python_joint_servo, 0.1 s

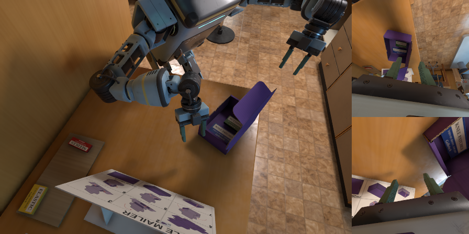R joints 92 70 -51 119 65 -94 62, 508 -398 883, 35 -15 -92, 34 94 -2, 67. L joints 132 22 -77 80 106 -81 -22, 576 11 1032, 7 -46 -88, 99 12 2, 45. Torso joints 326. Base. Camera 752 -691 1544, -44 37 -82, 64 77 1
right.servo_j([1.602, 1.230, -0.889, 2.085, 1.139, -1.644, 1.075])
right.gripper.move(0.067)
left.servo_j([2.307, 0.376, -1.346, 1.398, 1.852, -1.419, -0.381])
left.gripper.move(0.045)
torso.move(0.326)
base.move(0.000, 0.000, 0.000)

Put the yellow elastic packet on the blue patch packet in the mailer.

right.servo_j([1.552, 1.415, -0.832, 2.064, 1.260, -1.574, 1.012])
